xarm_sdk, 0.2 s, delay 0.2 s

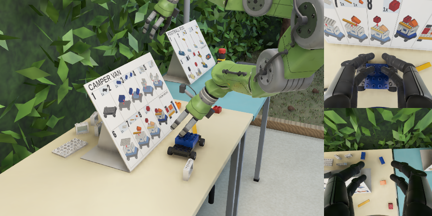R 733 -156 332, 49 9 -87, 18 -98 0, 60, tips 18 -38 146, 18 38 146, -18 38 146, -18 -38 147. L 441 65 79, 56 15 -81, 26 -97 0, 15, tips 18 16 147, 18 -16 147, -18 -16 146, -18 15 146. Base. Camera -172 959 629, 56 -73 -40, -79 -61 0
right.set_servo_cartesian([732.8, -155.9, 331.5, 179.9, -30.0, 10.3])
right.set_gripper_position(405)
right.move_thumb(18.4, -38.1, 146.4)
right.move_index(18.4, 38.0, 146.3)
right.move_middle(-18.4, 37.6, 146.4)
right.move_ring(-18.4, -37.6, 146.6)
left.set_servo_cartesian([441.4, 65.4, 78.6, -179.7, -35.6, 14.7])
left.set_gripper_position(103)
left.move_thumb(18.4, 15.6, 146.7)
left.move_index(18.4, -15.7, 146.5)
left.move_middle(-18.4, -15.5, 145.6)
left.move_ring(-18.4, 15.2, 145.7)
base.move(0.0, 0.0, 0.0)

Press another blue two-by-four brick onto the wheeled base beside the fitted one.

right.set_servo_cartesian([733.6, -155.9, 331.0, 179.9, -30.0, 10.3])
right.set_gripper_position(406)
right.move_thumb(18.4, -38.3, 146.4)
right.move_index(18.4, 38.3, 146.3)
right.move_middle(-18.4, 37.8, 146.3)
right.move_ring(-18.4, -37.8, 146.6)
left.set_servo_cartesian([437.5, 71.4, 60.0, -178.8, -34.7, 14.7])
left.set_gripper_position(106)
left.move_thumb(18.4, 15.9, 147.5)
left.move_index(18.4, -16.1, 147.2)
left.move_middle(-18.4, -16.4, 147.5)
left.move_ring(-18.4, 16.9, 147.3)
base.move(0.2, 0.0, 0.0)
